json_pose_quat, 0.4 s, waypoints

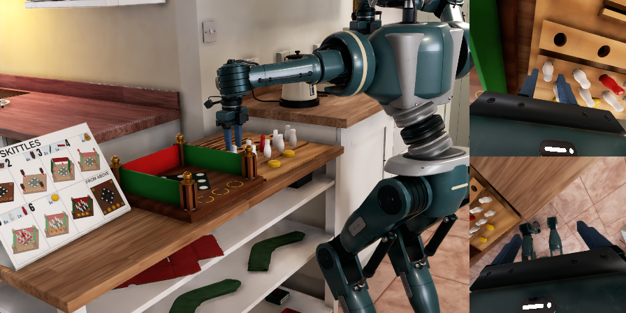R 389 -150 1049, 0 0 -100, 0 -100 0, 110. L 357 414 809, 0 0 -100, 39 -92 0, 38. Base. Camera -1144 1167 1295, 85 -43 -30, -46 -89 -4
{"right": {"position": [0.389, -0.150, 1.049], "rotation": [0.000, -1.000, 0.000, 0.000], "gripper": 0.110}, "left": {"position": [0.357, 0.414, 0.809], "rotation": [0.001, 0.980, 0.200, -0.003], "gripper": 0.038}, "base": [0.000, 0.000, 0.000]}

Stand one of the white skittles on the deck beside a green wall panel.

{"right": {"position": [0.389, -0.150, 1.048]}, "left": {"position": [0.357, 0.413, 0.801], "rotation": [0.002, 0.980, 0.200, -0.002]}}
